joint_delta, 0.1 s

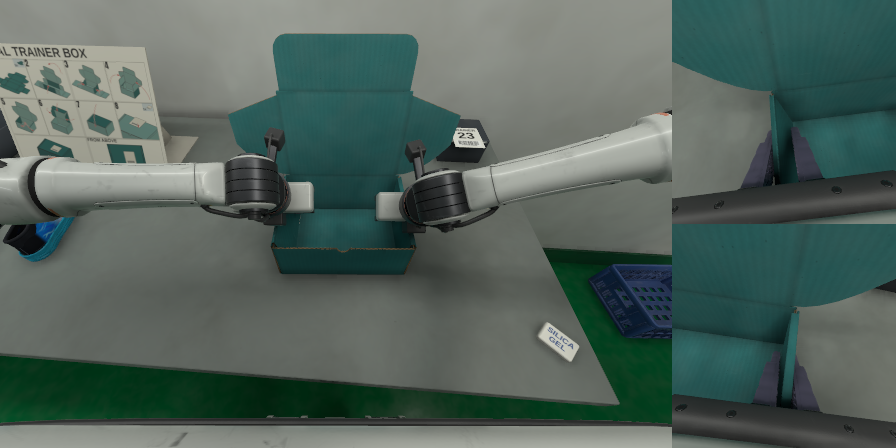R joints 101 32 -124 115 -134 62 102, 533 -134 34, 59 0 -80, 0 -100 0, 14. L joints 81 33 -96 113 -137 79 87, 533 103 51, 58 0 -81, 1 -100 1, 24. Torso joints 322. Base. Head 0 52. Camera 144 0 484, 62 0 -78, 0 -100 0

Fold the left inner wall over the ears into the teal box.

R490498496501472503516499 L499503497498497499496490 B500500500
